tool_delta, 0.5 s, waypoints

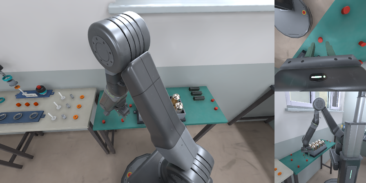R -98 685 382, 0 100 0, -75 0 66, 36. Base. Camera 745, 0 75 66, 100 0 0

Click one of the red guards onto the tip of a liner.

R500501544 B500500500
